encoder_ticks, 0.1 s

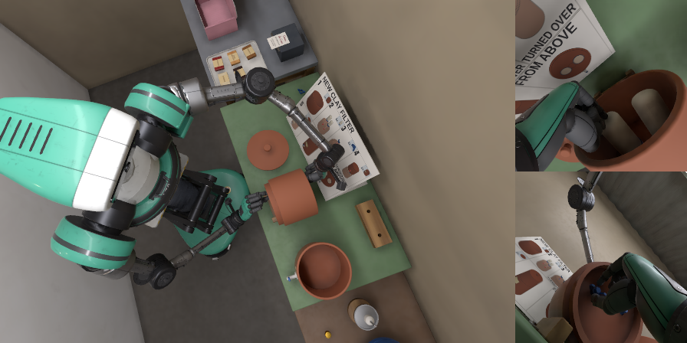R joints 24 16 -76 69 32 65 -28, 384 129 100, 73 68 0, -21 21 95, 8, tips 15 30 125, 15 63 126, 6 44 74, -9 41 66, -21 39 59. L joints 82 45 -96 67 104 -80 62, 493 227 105, -60 -57 -56, -41 -38 83, 0, tips 21 -44 80, 17 -50 125, 6 -43 74, -10 -40 66, -22 -39 60. Torso joints 278. Base. Camera 498 0 1191, -17 18 -97, 92 38 -9
2322,2229,1179,2834,2411,2787,1728,8,15,30,125,15,63,126,6,44,74,-9,41,66,-21,39,59,2976,2556,960,2811,3237,1138,2758,0,21,-44,80,17,-50,125,6,-43,74,-10,-40,66,-22,-39,60,278,0,0,2048

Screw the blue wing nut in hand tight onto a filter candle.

2337,2232,1154,2834,2438,2795,1716,8,15,31,124,15,62,125,6,44,73,-9,41,66,-21,39,59,2976,2557,960,2814,3237,1139,2760,0,21,-45,80,17,-53,125,6,-43,75,-10,-40,66,-22,-38,60,278,0,0,2048
